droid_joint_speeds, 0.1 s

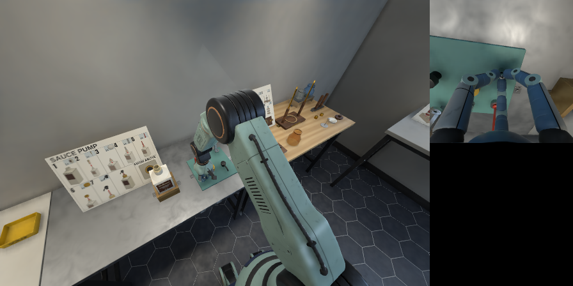R joints -12 47 99 -4 28 -65, 481 105 39, -1 0 -100, 18 98 -1, 8, tips 0 -11 147, 11 6 146, -10 7 146. Torso joints 285. Base. Camera 47 186 795, 64 -21 -74, -31 -95 0

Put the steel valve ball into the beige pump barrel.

[0.00, 0.00, 0.00, 0.00, 0.00, 0.00, 1.00, 0.000, 0.000, 0.000, 0.000, 0.000, 0.000, 0.000, 0.000, 0.000, 0.000, 0.000, 0.000, 0.00]
